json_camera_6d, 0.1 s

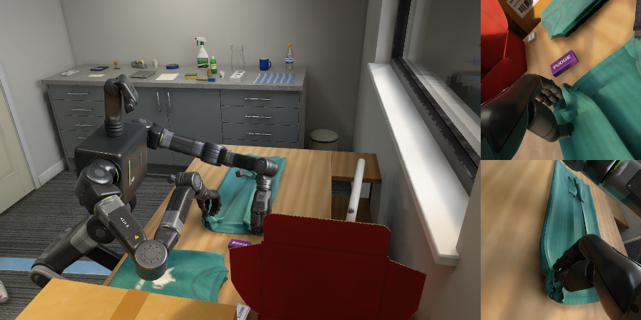R -129 204 1455, 4 89 45, 53 -40 75, 0, tips 12 40 123, 21 50 126, 3 49 126, -12 47 122, -28 49 109. L 65 248 1419, 3 89 45, 24 -44 86, 48, tips 15 -15 124, 21 -78 126, 4 -78 125, -12 -79 122, -28 -81 109. Base. Camera 879, -4 -89 -45
{"right": {"position": [-0.129, 0.204, 1.455], "rotation": [-0.848, -0.211, 0.487, 0.529, -0.399, 0.749], "gripper": 0.000, "thumb": [0.012, 0.040, 0.123], "index": [0.021, 0.050, 0.126], "middle": [0.003, 0.049, 0.126], "ring": [-0.012, 0.047, 0.122], "little": [-0.028, 0.049, 0.109]}, "left": {"position": [0.065, 0.248, 1.419], "rotation": [-0.971, -0.078, 0.226, 0.237, -0.443, 0.865], "gripper": 0.048, "thumb": [0.015, -0.015, 0.124], "index": [0.021, -0.078, 0.126], "middle": [0.004, -0.078, 0.125], "ring": [-0.012, -0.079, 0.122], "little": [-0.028, -0.081, 0.109]}, "base": [0.000, 0.000, 0.000]}

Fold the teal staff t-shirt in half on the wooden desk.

{"right": {"position": [-0.129, 0.204, 1.455], "rotation": [-0.848, -0.212, 0.487, 0.529, -0.399, 0.749], "gripper": 0.000, "thumb": [0.020, 0.075, 0.103], "index": [0.018, 0.026, 0.113], "middle": [0.005, 0.037, 0.119], "ring": [-0.012, 0.047, 0.122], "little": [-0.028, 0.050, 0.109]}, "left": {"position": [0.066, 0.251, 1.421], "rotation": [-0.971, -0.080, 0.226, 0.238, -0.444, 0.864], "gripper": 0.049, "thumb": [0.015, -0.015, 0.124], "index": [0.021, -0.078, 0.125], "middle": [0.005, -0.079, 0.125], "ring": [-0.012, -0.079, 0.122], "little": [-0.028, -0.081, 0.109]}, "base": [0.000, 0.000, 0.000]}
